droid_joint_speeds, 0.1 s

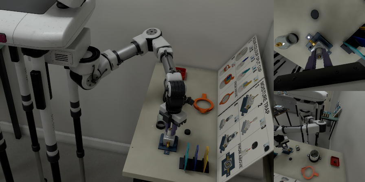R joints -50 102 88 123 -101 -85 -126, 634 -81 77, 0 1 -100, 80 -60 0, 20. Torso joints 618. Base. Camera 635 -1119 1037, -12 80 -59, 98 18 4

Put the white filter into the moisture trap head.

[0.00, 0.00, 0.00, 0.00, 0.00, 0.00, 0.00, 0.58, 0.000, 0.000, 0.000, 0.00]
